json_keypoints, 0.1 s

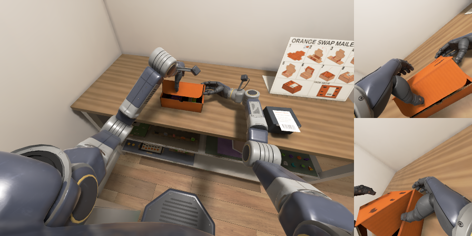R 685 -24 69, -21 96 -16, 97 18 -14, 82, tips 19 -2 124, 21 95 125, 4 95 125, -12 96 121, -28 96 107. L 617 107 153, 22 -2 -97, -97 7 -22, 83, tips 15 4 124, 21 -94 125, 4 -94 125, -13 -95 121, -27 -93 108. Base. Head 12 53. Camera 105 15 539, 59 12 -80, 20 -98 0
{"right": {"points": [709.6, -139.7, 89.2, 635.5, -33.2, 76.8, 734.3, -14.6, 62.1], "thumb": [18.7, -1.5, 124.5], "index": [21.1, 95.0, 125.4], "middle": [4.2, 95.1, 125.1], "ring": [-12.4, 96.0, 121.4], "little": [-28.2, 96.1, 106.6]}, "left": {"points": [590.3, 109.1, 270.0, 567.2, 110.5, 141.5, 667.3, 103.8, 164.7], "thumb": [15.3, 3.7, 124.1], "index": [20.8, -94.2, 125.4], "middle": [4.0, -94.2, 125.2], "ring": [-12.7, -94.7, 121.4], "little": [-27.1, -92.6, 107.9]}, "base": [0.0, 0.0, 0.000], "head": [0.202, 0.921]}

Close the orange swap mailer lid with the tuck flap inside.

{"right": {"points": [708.2, -138.0, 82.7, 634.7, -31.5, 68.7, 732.7, -13.3, 54.8], "thumb": [-0.6, -0.5, 122.6], "index": [21.0, 95.2, 125.3], "middle": [4.2, 95.3, 125.1], "ring": [-12.9, 95.3, 121.7], "little": [-28.0, 96.2, 106.9]}, "left": {"points": [579.5, 111.0, 254.7, 579.7, 110.8, 126.9, 662.0, 105.3, 157.3], "thumb": [14.2, -0.7, 124.3], "index": [20.7, -94.0, 125.4], "middle": [3.8, -94.5, 125.2], "ring": [-12.6, -95.3, 121.3], "little": [-27.3, -95.4, 106.7]}}
